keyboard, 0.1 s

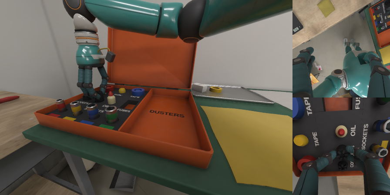R -168 118 323, 0 100 1, -28 1 -96, 21, tips 0 -19 145, 12 19 146, -12 19 146. L -295 -280 -119, 0 100 0, 73 0 68, 126, tips 0 75 145, 12 -74 147, -12 -74 147. Base. Head -43 23. Camera 1073, 0 39 92, 100 0 0

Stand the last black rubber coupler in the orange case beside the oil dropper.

R> f3 w1 x15
